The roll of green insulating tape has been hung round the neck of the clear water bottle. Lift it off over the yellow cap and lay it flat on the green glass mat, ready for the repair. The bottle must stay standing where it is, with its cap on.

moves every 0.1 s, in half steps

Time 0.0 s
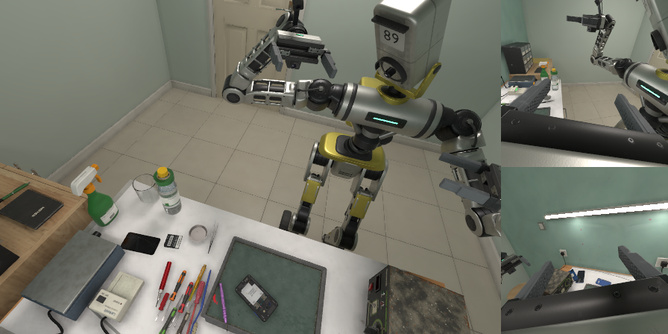C547 R533553368507507400401491492110e493608443 L611587334417507556556513582110e685642335

hold
R485510503501504498500
R461526505505512497500
R440544509511520493500
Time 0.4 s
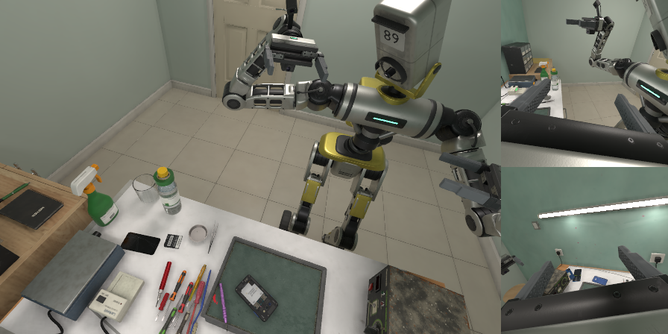C547 R527557368501509400400493498110e493613440 L611587334417507556556513582110e685642335

R425558515513524493500
R420566518515528491500
R418574520515530491500
R419578522515530491500e523566503
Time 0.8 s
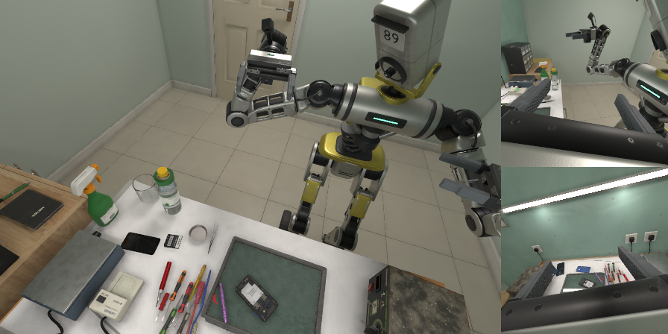C547 R509572372482520404402499518110e496628433 L611587334417507556556513582110e685642335

R419580522516530490500e526558535
R423580523517530491500e527552544
R426580523516530492500e530550546
R424582522515530491500e534550537
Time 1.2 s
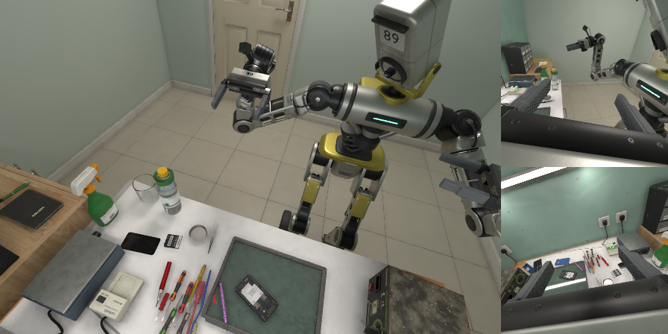C547 R494588377466531411407502537110e502640441 L611587334417507556556513582110e685642335

R426582523515530491500
R427582521515530491500
R430584518515530491500
R429584516516530490500
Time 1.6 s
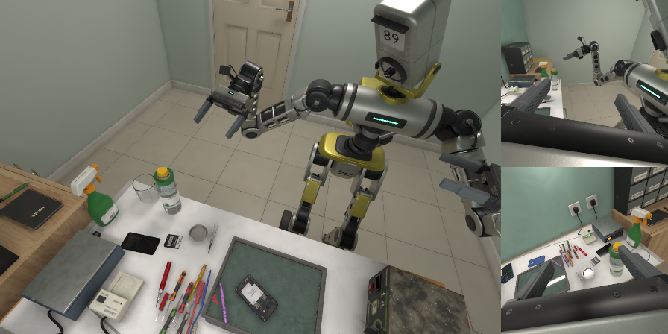C547 R476609382448545427420503559110e511651446 L611587334417507556556513582110e685642335

R429584513516528490500
R429584510515528491500
R431582504513528493500
R437570496511524493500
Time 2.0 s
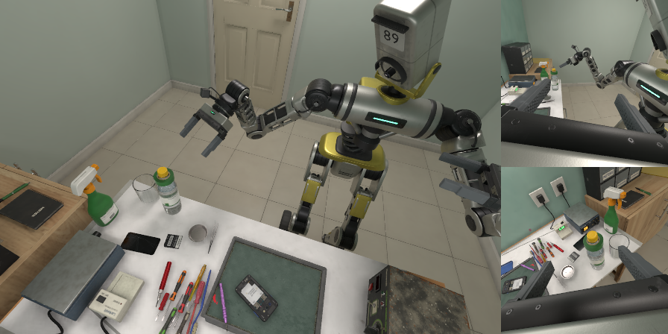C547 R460627383438556445434501575110e516655450 L611587334417507556556513582110e685642335

R447558489508516496500
R458542485504508498500
R471528485
R484514488
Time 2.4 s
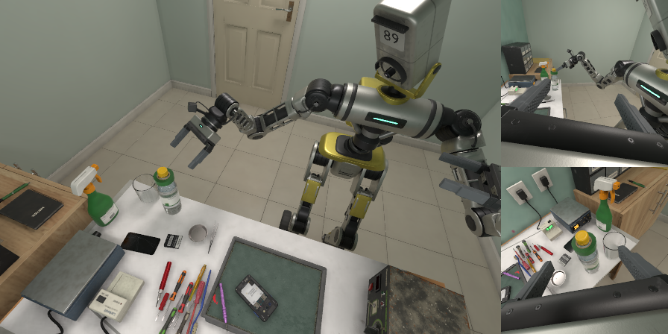C547 R452636381436559450438500579110e516655449 L611587334417507556556513582110e685642335

hold
R498500499
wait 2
R491508493
R478520480
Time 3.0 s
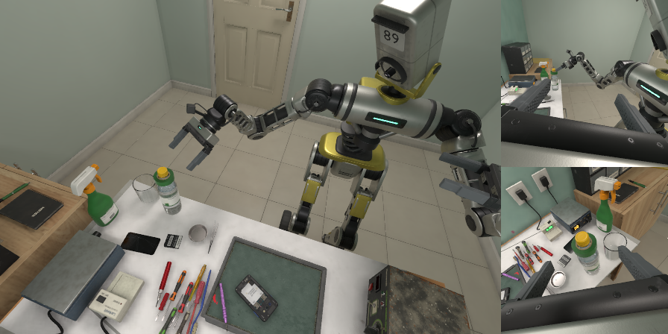C547 R451637380436558450438500579110e516656449 L611587334417507556556513582110e685642335

R465530470
R458536467500500500488
R458536467
R464532472500500500470
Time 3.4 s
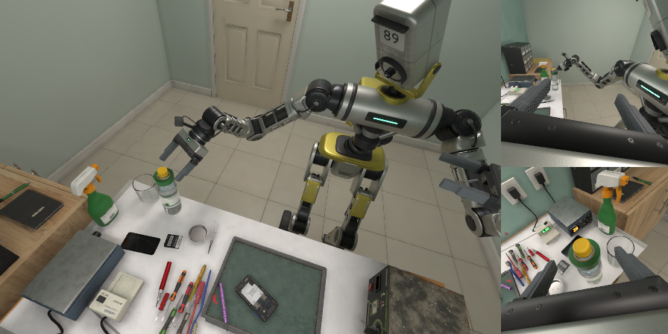C547 R442644373436559450438500579098e514655445 L611587334417507556556513582110e685642335

R473524479
R481516485
R489508491
R495502496
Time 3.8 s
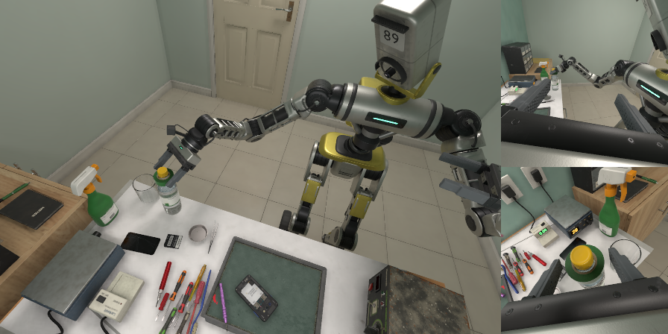C547 R438648369436559450438500579080e513654443 L611587334417507556556513582110e685642335

hold
R500502500500500500467
hold
hold
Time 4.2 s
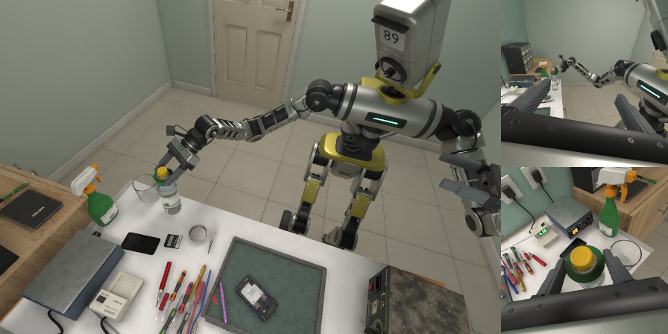C547 R437648369436559450438500579062e513654443 L611587334417507556556513582110e685642335

R502500501
hold
R500496500
R500492500
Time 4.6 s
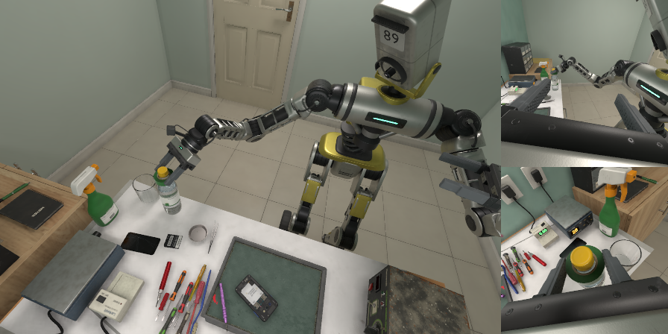C547 R438648369436559450438500579059e513654443 L611587334417507556556513582110e685642335

R500490500
hold
hold
hold
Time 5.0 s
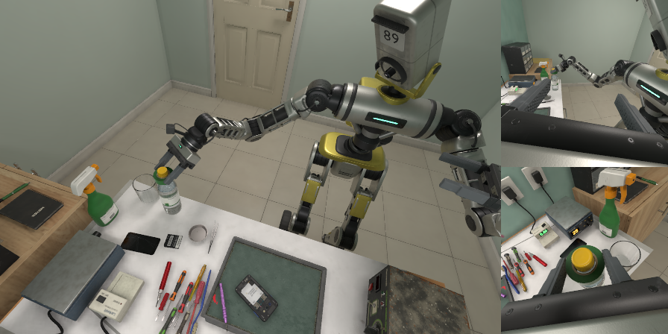C547 R438647369436559450438500579059e512653443 L611587334417507556556513582110e685642335

R500496500
R498492499
R498486499
R500482500
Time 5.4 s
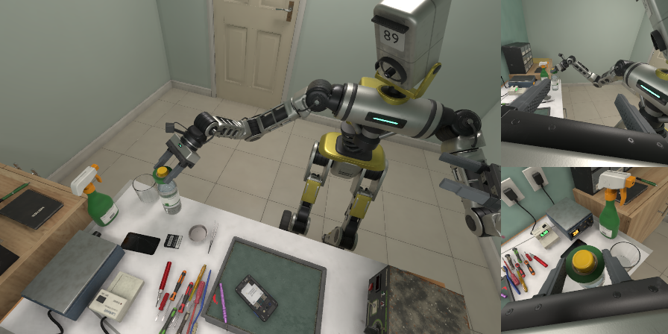C547 R437645369436559450438500579059e511653442 L611587334417507556556513582110e685642335

R500472500
R500464500
R503456500
R504452498e483480486
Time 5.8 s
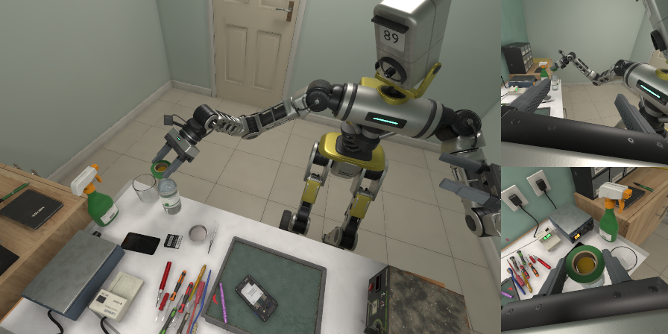C547 R437638369436559450438500579059e508649442 L611587334417507556556513582110e685642335

R519460489
R537472476
R558484462500492500500
R578496449500482500500
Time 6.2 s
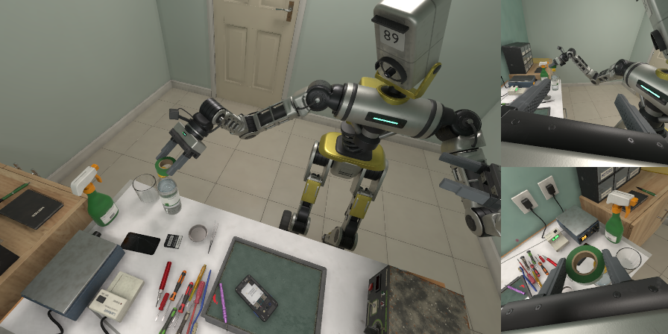C547 R443631365436559450438500578059e506647439 L611587334417507556556513582110e685642335

R590506444500476500500
R594512439500472500500
R595518437498470499500e515520484
R597522439498468499500e516522482
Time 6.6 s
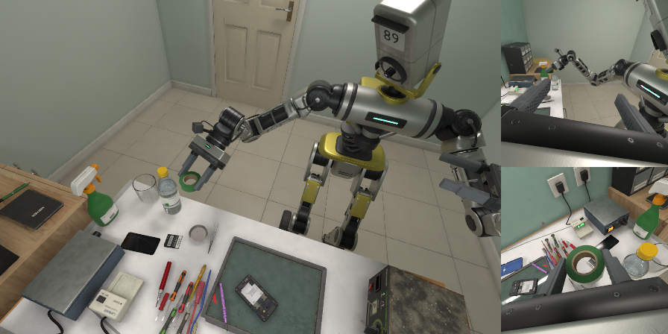C547 R466634350449558437422500563059e509650436 L611587334417507556556513582110e685642335

R594526442500468500500e515520484
R594530442500468500500
R594532442500468500500
R593534443500470500500
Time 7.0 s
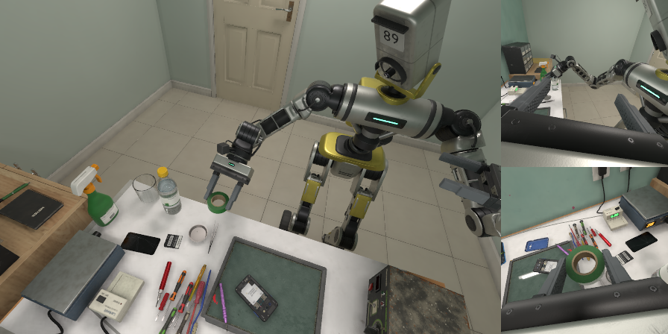C547 R487640337465559427409499542059e512654432 L611587334417507556556513582110e685642335

R592538445498470499500
R590542447500470500500
R589546445500468500500
R588548447500468500500e529522477
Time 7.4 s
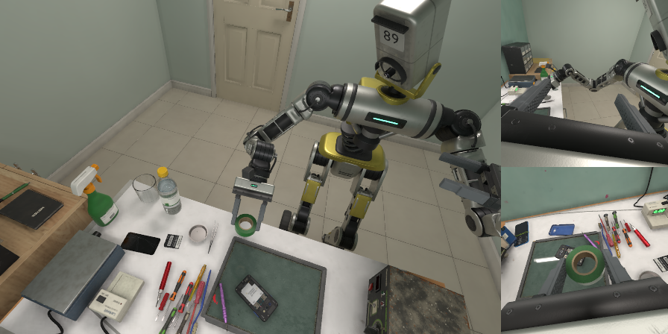C547 R508649325483559421402499520059e516658428 L611587334417507556556513582110e685642335

R585554450500470500500
R583558453500470500500
R579564455500470497500
R575570457500470497500
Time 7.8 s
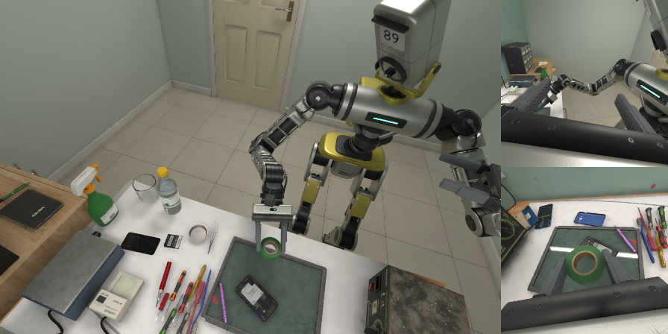C547 R526662314502559419400500497059e523663423 L611587334417507556556513582110e685642335

R567574464500476500500
R553576471500482500500
R537574478500490500500
R524568486
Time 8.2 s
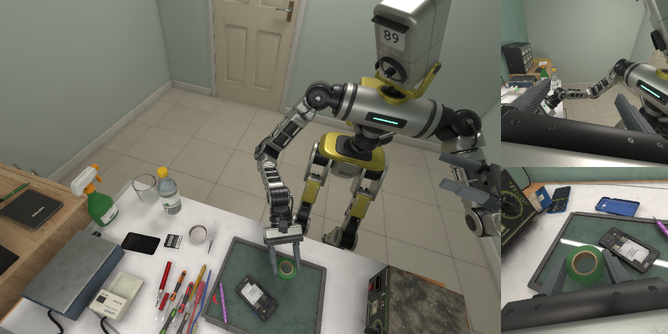C547 R539679307514559420402500483059e528666420 L611587334417507556556513582110e685642335

R512560494
R504550498
R500534500
R500522500
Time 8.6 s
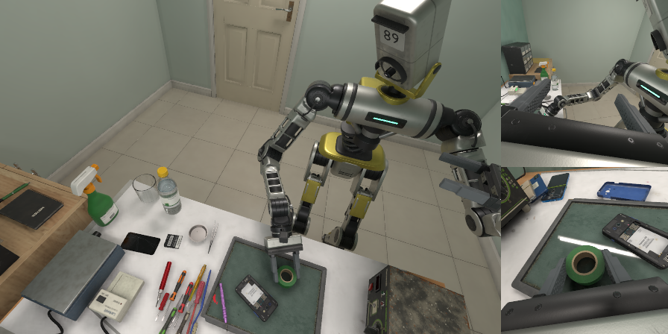C547 R540690306514559420402500483059e531668421 L611587334417507556556513582110e685642335

R500512500
hold
hold
R499504502500500500525
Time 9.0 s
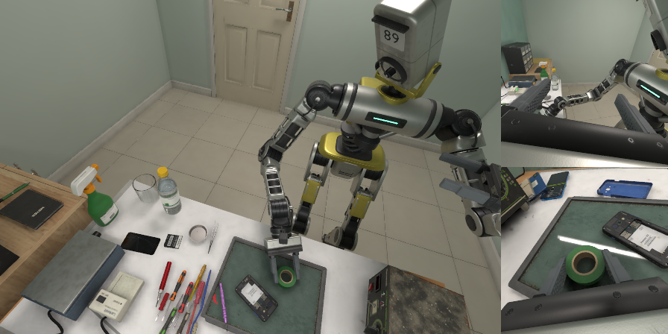C547 R540691306514558420402500483059e531668422 L611587334417507556556513582110e685642335

hold
hold
hold
R499488504500500500508
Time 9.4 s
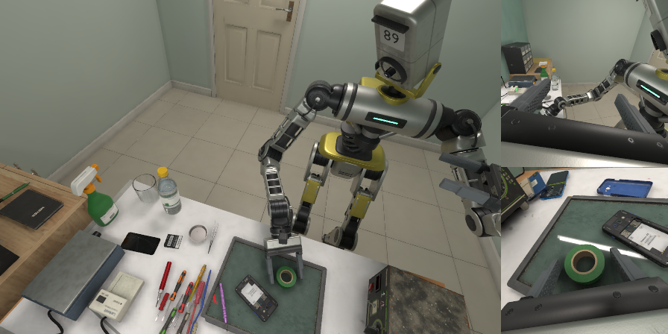C547 R540691306514558420402500483084e531668422 L611587334417507556556513582110e685642335

R499470512
R495454522500500500518
R494442533
R493436541
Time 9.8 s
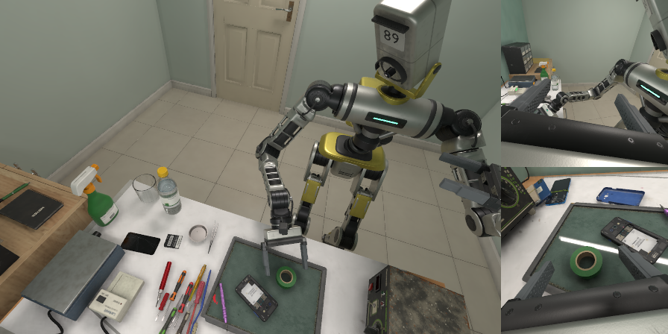C547 R539682311514558420402500483110e528667425 L611587334417507556556513582110e685642335

R493440545
R491448544
R493458538
R497472526e493496515
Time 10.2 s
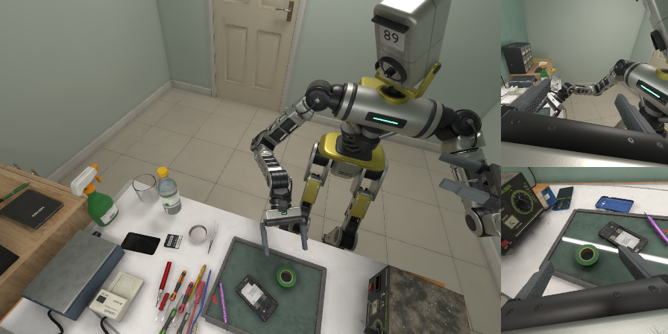C547 R538670321514558420401500483110e523664432 L611587334417507556556513582110e685642335

hold
hold
R500500500
hold
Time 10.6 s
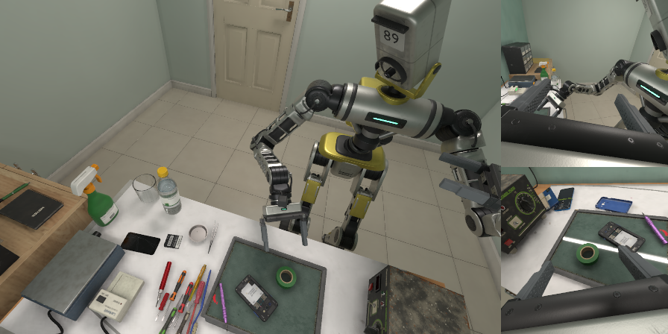C547 R538669322514558420402500483110e523664432 L611587334417507556556513582110e685642335

hold
hold
hold
hold
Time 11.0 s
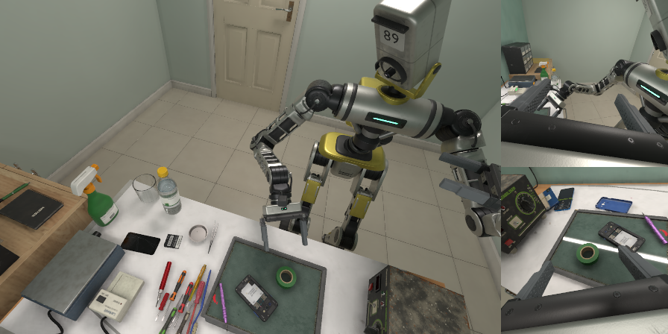C547 R538668322514558420402500483110e523664432 L611587334417507556556513582110e685642335

hold
hold
hold
hold
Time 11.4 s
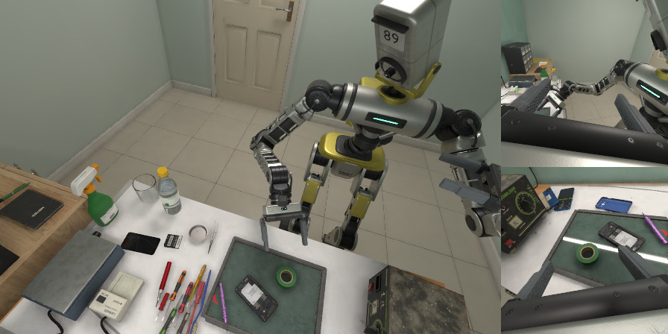C547 R538668322514558420402500483110e523664432 L611587334417507556556513582110e685642335

done
